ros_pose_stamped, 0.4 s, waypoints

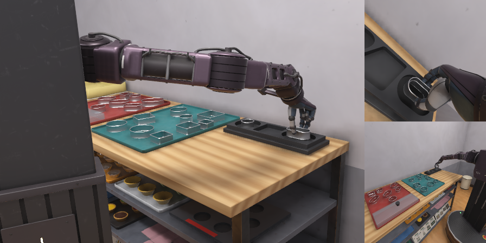R 75 -749 54, -2 -2 -100, 36 -93 1, 36, tips 13 16 104, 20 64 105, 5 64 105, -9 36 47, -18 35 43. Base. Camera -847 -66 428, 91 -31 -29, -33 -94 -5
pose: {position: {x: 0.0753, y: -0.7493, z: 0.0540}, orientation: {x: 0.983, y: 0.181, z: -0.011, w: 0.010}}
gripper: {position: 0.0356}
thumb: {thumb_x: 0.0129, thumb_y: 0.0158, thumb_z: 0.1040}
index: {index_x: 0.0201, index_y: 0.0638, index_z: 0.1051}
middle: {middle_x: 0.0051, middle_y: 0.0641, middle_z: 0.1048}
ring: {ring_x: -0.0086, ring_y: 0.0360, ring_z: 0.0468}
little: {little_x: -0.0181, little_y: 0.0348, little_z: 0.0429}
base: {forward: 0.0000, left: 0.0000, turn_left: 0.000}

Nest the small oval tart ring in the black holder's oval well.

pose: {position: {x: 0.0757, y: -0.7495, z: 0.0440}, orientation: {x: 0.983, y: 0.182, z: -0.005, w: 0.010}}
gripper: {position: 0.0210}
thumb: {thumb_x: 0.0134, thumb_y: 0.0276, thumb_z: 0.1016}
index: {index_x: 0.0189, index_y: 0.0575, index_z: 0.1042}
middle: {middle_x: 0.0049, middle_y: 0.0594, middle_z: 0.1037}
ring: {ring_x: -0.0089, ring_y: 0.0354, ring_z: 0.0471}
little: {little_x: -0.0175, little_y: 0.0340, little_z: 0.0434}
base: {forward: -0.0001, left: 0.0001, turn_left: 0.000}
